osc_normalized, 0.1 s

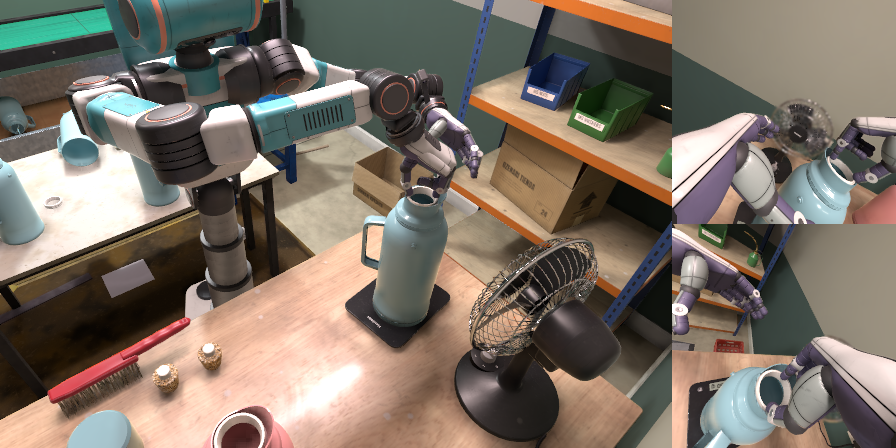R 500 253 364, -3 -4 -100, 58 82 -5, 18, tips 15 21 122, 15 72 123, 6 36 87, -9 31 78, -18 32 70. L 431 367 351, 49 -78 -38, -85 -53 0, 93, tips 15 22 116, 21 -115 112, 4 -117 116, -12 -117 112, -29 -113 90. Camera 957 -267 881, -61 43 -67, 55 84 3

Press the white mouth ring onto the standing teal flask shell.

[0.000, 0.000, 0.000, 0.000, 0.000, 0.000, 0.93, 0.000, 0.000, 0.000, 0.000, 0.000, 0.000, 0.000, 0.000, 0.000, 0.000, 0.000, 0.000, 0.000, 0.000, 0.000, 0.000, 0.000, 0.000, 0.000, 0.000, 0.000, -1.00, 0.000, 0.000, 0.000, 0.000, 0.000, 0.000, 0.000, 0.000, 0.000, 0.000, 0.000, 0.000, 0.000, 0.000, 0.000]
